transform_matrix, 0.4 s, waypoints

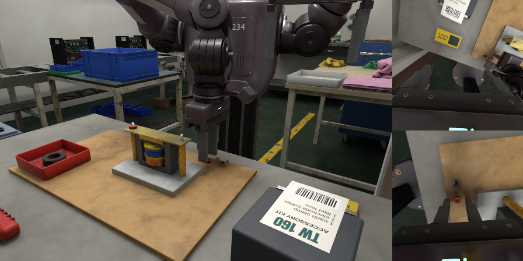R 417 35 31, 0 0 -100, 97 -22 0, 32. L 451 211 251, 0 0 -100, 0 -100 0, 110. Base. Camera 916 186 288, -88 -32 -36, -34 94 -1
right matrix: 0.224 0.974 0.000 0.417 0.974 -0.224 -0.003 0.035 -0.002 0.001 -1.000 0.031; gripper: 0.032
left matrix: 1.000 -0.001 -0.003 0.451 -0.001 -1.000 -0.001 0.211 -0.003 0.001 -1.000 0.251; gripper: 0.110
base: 0.000 0.000 0.000

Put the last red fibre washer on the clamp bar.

right matrix: 0.224 0.975 -0.002 0.417 0.975 -0.224 -0.003 0.034 -0.004 -0.001 -1.000 0.023; gripper: 0.000
left matrix: 1.000 -0.001 -0.002 0.451 -0.001 -1.000 0.000 0.211 -0.002 0.000 -1.000 0.251
